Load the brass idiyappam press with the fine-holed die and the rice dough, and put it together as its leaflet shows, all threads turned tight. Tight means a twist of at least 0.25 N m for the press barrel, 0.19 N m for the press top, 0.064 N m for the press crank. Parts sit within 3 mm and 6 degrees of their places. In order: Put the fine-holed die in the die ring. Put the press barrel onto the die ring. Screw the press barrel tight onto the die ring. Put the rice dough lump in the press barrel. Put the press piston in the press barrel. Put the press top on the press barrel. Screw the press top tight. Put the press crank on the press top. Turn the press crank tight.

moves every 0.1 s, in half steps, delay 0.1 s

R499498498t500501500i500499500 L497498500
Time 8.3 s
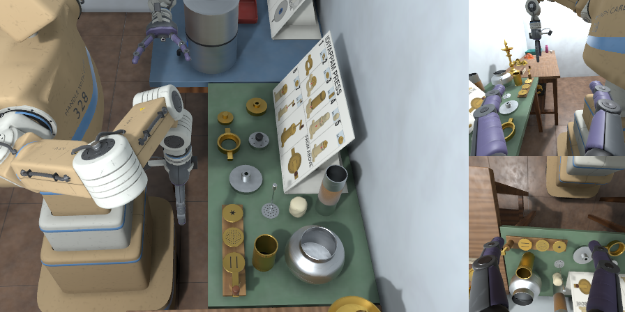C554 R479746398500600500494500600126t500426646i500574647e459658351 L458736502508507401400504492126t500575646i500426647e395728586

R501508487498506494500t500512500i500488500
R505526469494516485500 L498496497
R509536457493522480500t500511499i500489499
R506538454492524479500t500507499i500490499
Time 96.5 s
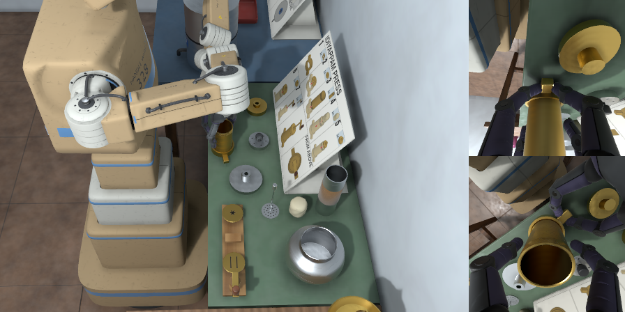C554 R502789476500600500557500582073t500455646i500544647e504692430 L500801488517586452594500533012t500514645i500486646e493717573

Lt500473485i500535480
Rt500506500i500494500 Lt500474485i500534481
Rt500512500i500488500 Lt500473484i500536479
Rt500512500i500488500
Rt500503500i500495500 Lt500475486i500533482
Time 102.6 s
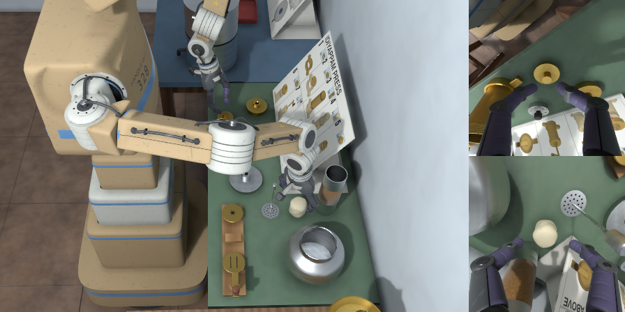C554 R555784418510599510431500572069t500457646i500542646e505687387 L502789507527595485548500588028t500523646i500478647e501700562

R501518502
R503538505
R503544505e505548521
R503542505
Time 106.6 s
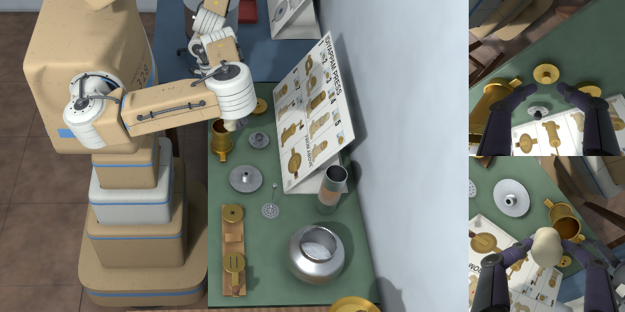C554 R505763472510599510428500570039t500472646i500528647e505673417 L502789507526595485548500588028t500523646i500478647e501700562

R475522523501498502500e495504531
R492516506
R499504498
hold
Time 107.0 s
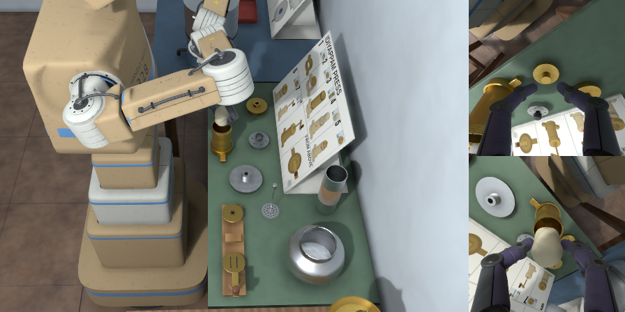C554 R502766476509599510428500569039t500472646i500528647e504674421 L502789507526595485548500588028t500523646i500478647e501700562

hold
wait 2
R498498497
R499498496
hold
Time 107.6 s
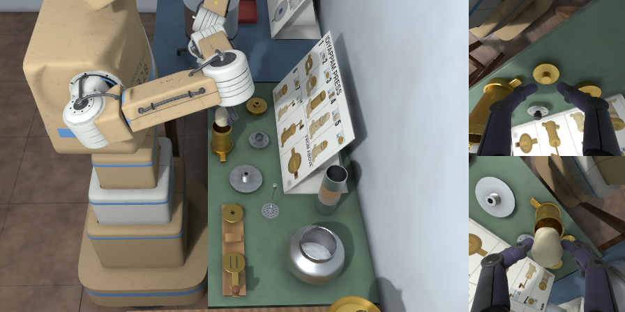C554 R503766475509599511428499569039t500473646i500528647e504674421 L502789507527595485548500588028t500523646i500478647e501700562

hold
hold
R493510500
R488524501
R492526499
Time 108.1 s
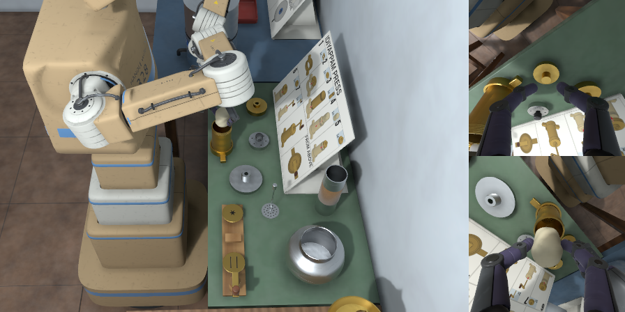C554 R502768475509599511428499569038t500473646i500528647e504676422 L502789507527595485548500588028t500523646i500478647e501700562

R496522498
R497510500
R497502500
hold
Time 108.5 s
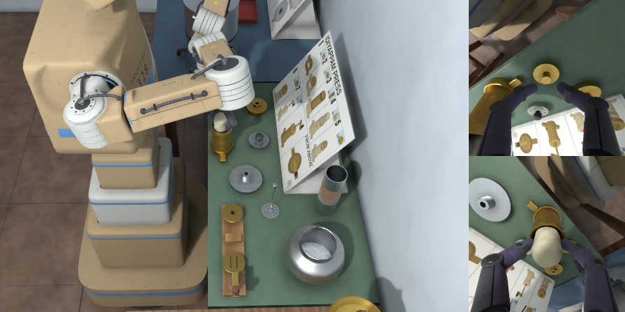C554 R501773476509599510428499569038t500473646i500528647e505679422 L502789507526595485548500588028t500523646i500478647e501700562

hold
Rt500502500i500495499
Rt500501500i500498500
Rt500499500i500501500
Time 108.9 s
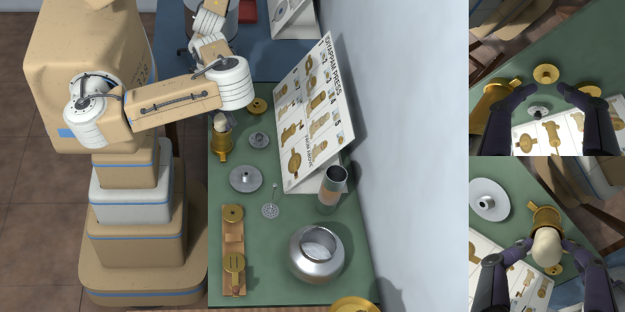C554 R501773476509599510428499569039t500472646i500527647e505679422 L502789507527595485548500588028t500523646i500478647e501700562

Rt500497500i500504500
Rt500495500i500505500
Rt500493500i500507500
Rt500495500i500505500
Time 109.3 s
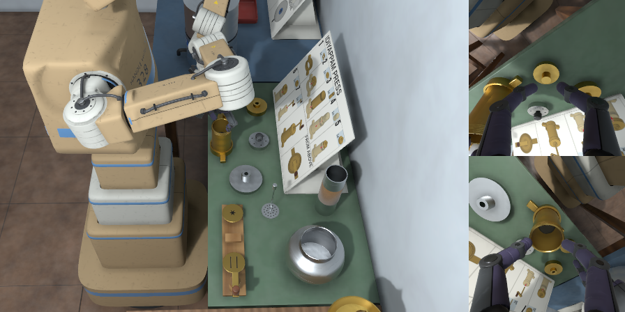C554 R501773476509599511428499569046t500468646i500531647e505679422 L502789507527595485548500588028t500523646i500478647e501700562

Ri500503500
hold
hold
R498476497t500505500i500495500
R500460493503492500500
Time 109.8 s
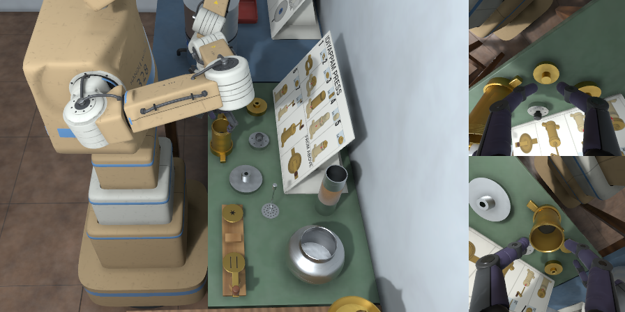C554 R501772475509599510428499569054t500465646i500535647e505679422 L502789507527595485548500588028t500523646i500478647e501700562

R503470473514466500500t500505500i500495500
R505490452524440500500t500505500i500494500
R507512438534428496500t500503499i500496499
R508532435537424490500t500505499i500493498e491556339
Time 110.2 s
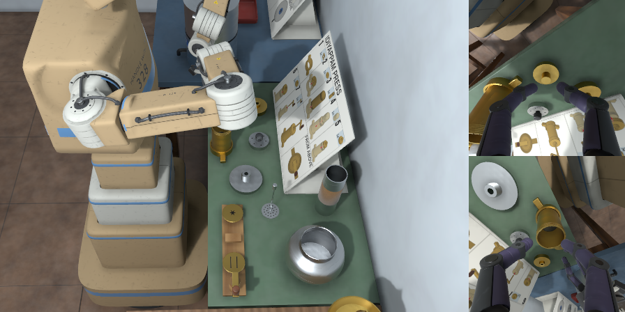C554 R503769467503596529407492537040t500472646i500528647e506679398 L502789507527595485548500588028t500523646i500478647e501700562

R505550442537430486500t500502499i500497499
R505562452531440485500t500504499i500495499
R503568470521462488500t500501500i500499500
R501572484513480493500t500499501i500502501
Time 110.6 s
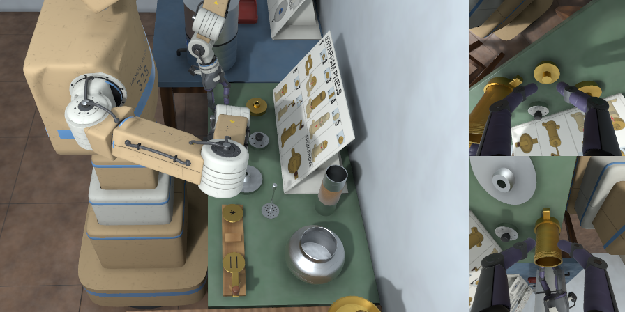C554 R504782457495587549400499493031t500475645i500523645e501694375 L502789507527595485548500588028t500523646i500478647e501700562

R498560494
R497544500
R498522501
R497504500
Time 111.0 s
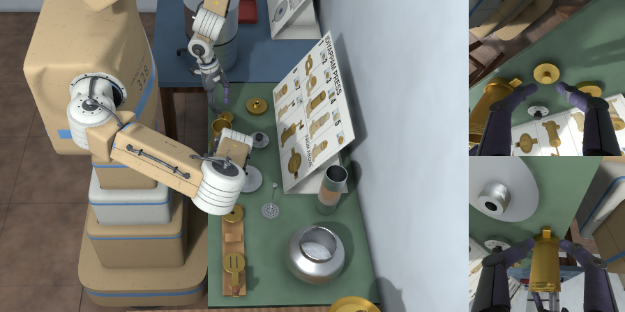C554 R504792457494586551401500490036t500473646i500526646e500702374 L502789507526595485548500588028t500523646i500478647e501700562

hold
R498498501
R498500504 L497500500
R497512512 L500510497e498502494
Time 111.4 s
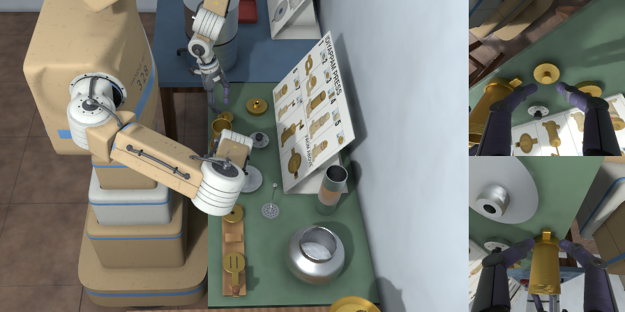C554 R504792457495586551401500490036t500473646i500526646e500703375 L502789507527595485548500588028t500523646i500478647e501700562

R497524520502500499500 L505522497500498497500e499514496
R496528522 L505526497
R496526522 L503522498
R497520520 L502518499
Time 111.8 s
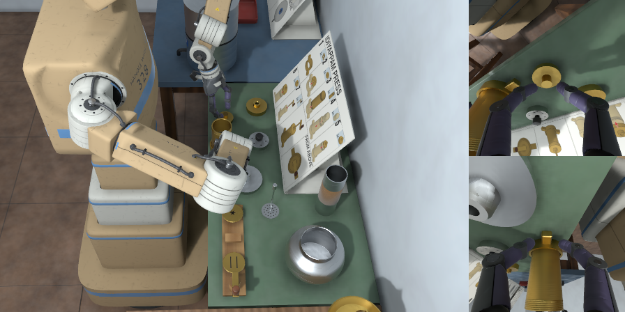C554 R503799461495586552401500490036t500473646i500526646e501708379 L503795506528595486547499588028t500523646i500478647e500704561

R497514512 L502512499
R496508505 L500506497
hold
hold
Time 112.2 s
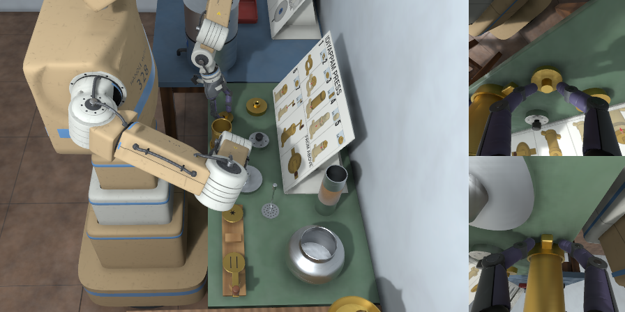C554 R503801463495585552401500490036t500473646i500526646e501710381 L504797506528595486547499588028t500523646i500478647e500706561

hold
Rt500512500i500489500 Lt500495500i500505500
hold
Rt500512500i500488500 Lt500495500i500505500
R498498501i500495500 Lt500495500i500505500
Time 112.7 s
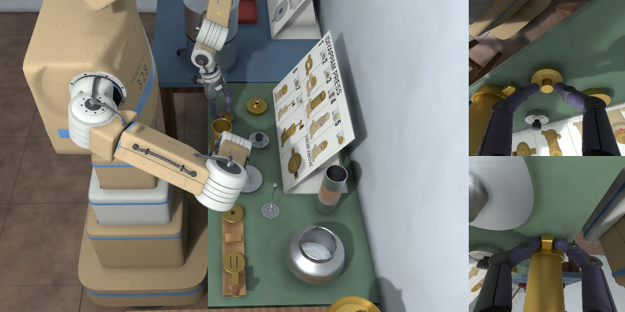C554 R503801463495585552401500490016t500484646i500517647e501710381 L504797506528595486547500588019t500518646i500482647e500706561

Rt500500499 Lt500499500i500502500
Rt500504498i500494498 Lt500496499i500507498
Rt500508496i500489495 Lt500493497i500511495
Rt500510497i500488495 Lt500490496i500514494
Rt500506498i500493497
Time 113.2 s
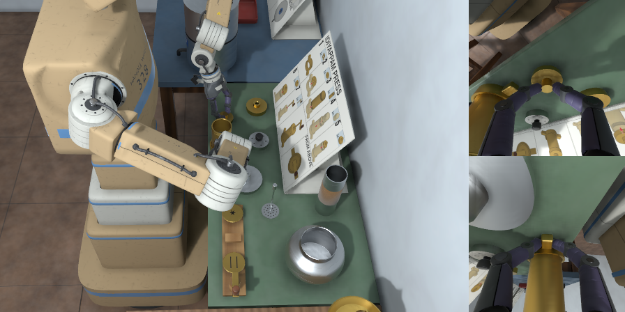C554 R503801463495586552401500490013t500485646i500515646e501710381 L504797506528595486547499588013t500516646i500486646e500706561

Rt500505498i500495498 Lt500490496i500513495
hold
hold
Rt500504499i500494498
hold
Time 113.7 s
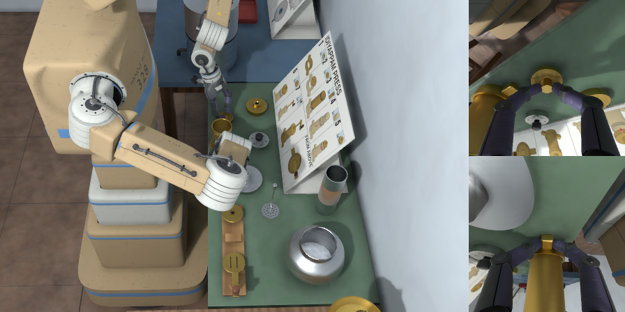C554 R503801463495586552401500490014t500485646i500515646e501710381 L504797506528595486547499588013t500515645i500486646e500706561

hold
R498498501
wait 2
L498474501
L498448501
L497432500
L498424497e508434494
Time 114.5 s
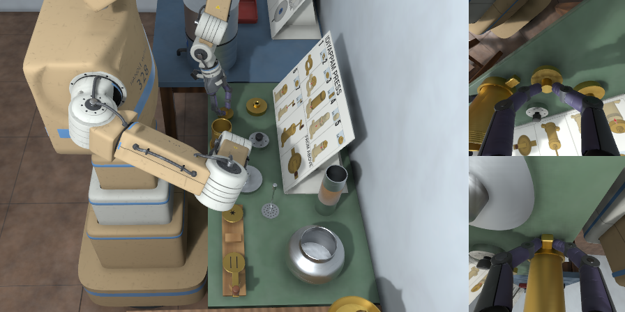C554 R503801463495586552401500490014t500485646i500515646e501710381 L504788506528595485547500588013t500515645i500486646e501699561

L497424492e504420482
L496424483501502502500e501412477
Rt500505498i500493498 L496424466501504502500e498420467
Ri500494498 L494426447500506500500e494420450
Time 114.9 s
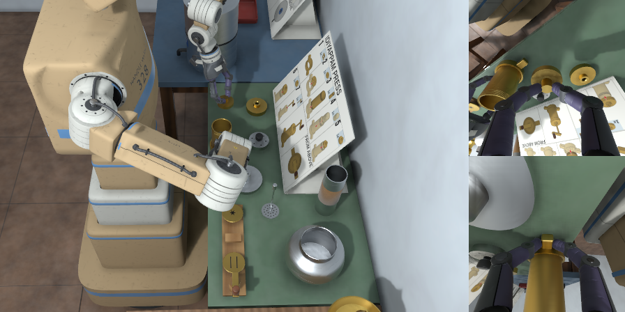C554 R503801463495586552401500490014t500485646i500515646e501710381 L503772502527595485548500588013t500515645i500486646e502681555

L494430426500510500500e490426434
Rt500504499 L491440408500512500500e490450428
L490466407500510500500e493480424
L493496419500510500500e496504432
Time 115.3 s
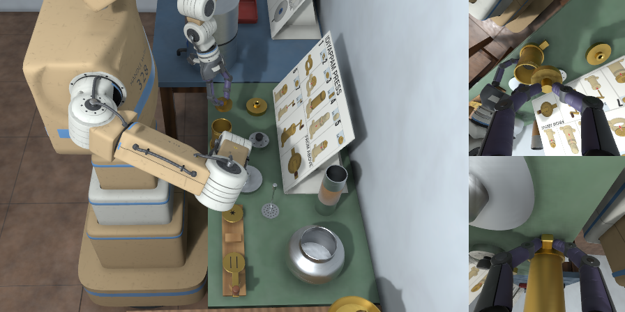C554 R503801463495585552401500490014t500485646i500516646e501710381 L502760483526595484555499584013t500515645i500486646e499670539

L495522452e501522457
L496534483
L497522500
hold
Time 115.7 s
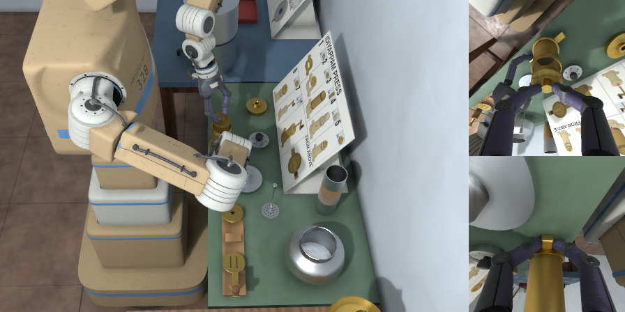C554 R503801463495585552401500490014t500485646i500516646e501710381 L501766476526595483557499582013t500515645i500486646e499674532

L497498502
L497498502
hold
hold
hold
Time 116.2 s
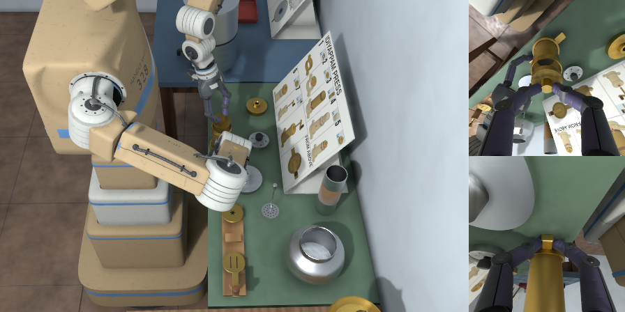C554 R503801463495585552401500490014t500485646i500516646e501710381 L501766476526595483557499582013t500515645i500486646e499674532

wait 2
L498510504500500503500
L497520502501500504500
L498520501
Rt500505498i500492497 L498514501
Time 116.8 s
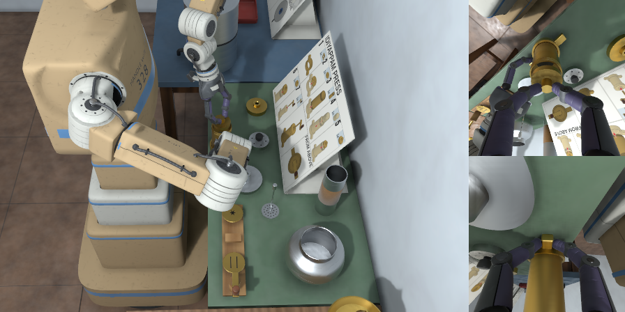C554 R503801463495585552401500490014t500485646i500516646e501710381 L501769477524596483557500582013t500515645i500486646e500678532

Ri500494498 L497512502
L497512502
L498512501
L498512501
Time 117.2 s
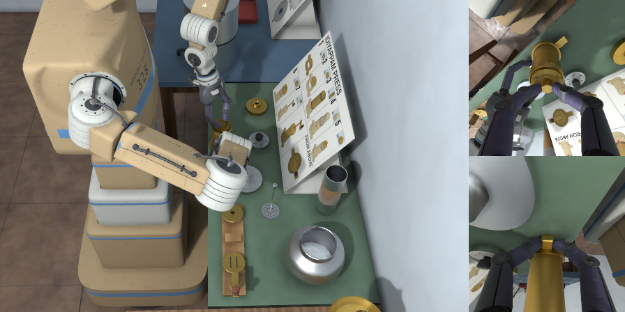C554 R503801463495585552401501490014t500485646i500516646e501710381 L501772477524596483557500582013t500515645i500486646e500680532

L497506502
hold
hold
hold
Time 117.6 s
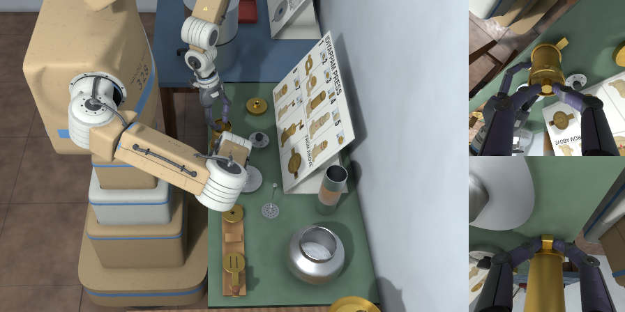C554 R503801463495585552401500490014t500485646i500516646e501710381 L501774477524596483557500582013t500515645i500486646e501681531

L498498501t500495499i500507498
Lt500499500i500501500
Lt500502500i500498500
Lt500504500i500497500
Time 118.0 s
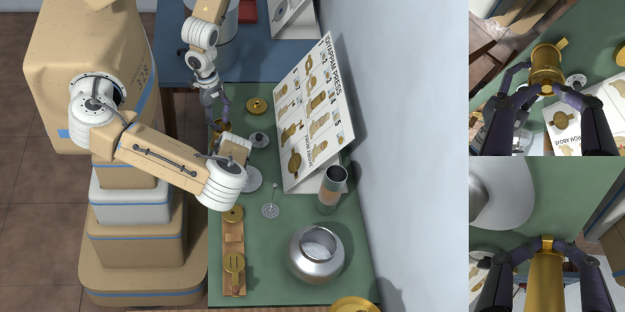C554 R503801463495585552401500490014t500485646i500516646e501710381 L501775477524596483557500582015t500516646i500485647e501681531

hold
Li500497500
hold
Lt500501500i500498500
hold
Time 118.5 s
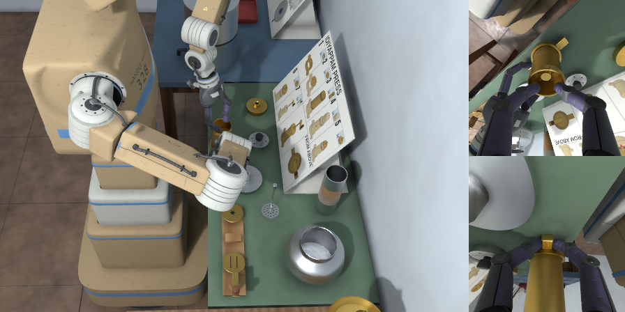C554 R503801463495585552401500490014t500485646i500516646e501710381 L501775477524596483557500582023t500520646i500481646e501681531

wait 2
L500474503501500502500t500512500i500488500
L503454508501496502500t500524500i500476500
Rt500504499 L518464532499480508500t500530500i500469500
L535484556498462514500
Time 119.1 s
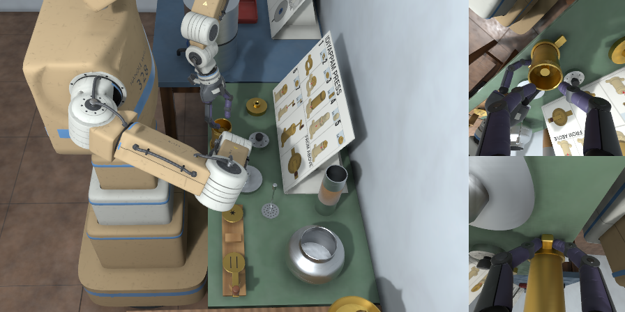C554 R503801463495585552401500490014t500485646i500516646e501710381 L502769478523596484554501584053t500536646i500466647e501677536

L549506576498450518500
Rt500505498i500492497 L556518585501442522500e505518573
Ri500494498 L558524589501438522500e501518563
L557526587503440518500
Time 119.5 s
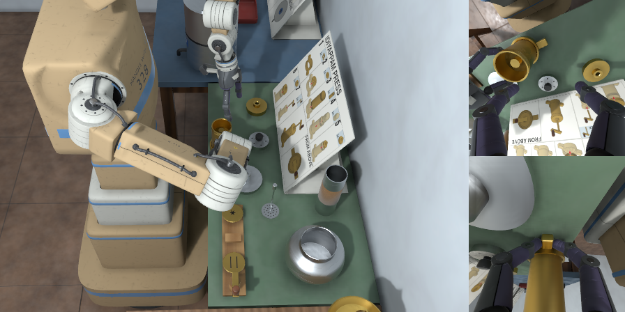C554 R503801463495585552401500490014t500485646i500516646e501709381 L512770492515598490522507597087t500552646i500449647e502679547

Ri500493498 L558528589504440517500
Rt500504499 L555530584506442515500
L546544571507450513500
L530556550506466508500
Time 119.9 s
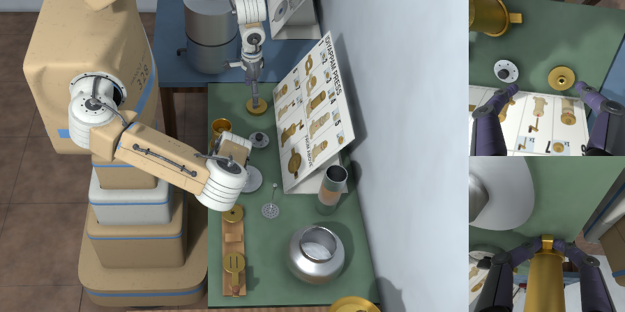C554 R503801463495586552401500490014t500485646i500516646e501710381 L526777511503600497476503597088t500552646i500448647e502685557

Rt500505498 L516554526504482502500
Rt500506498i500491497 L504544509
Ri500490496 L500524503
Rt500504499i500493498
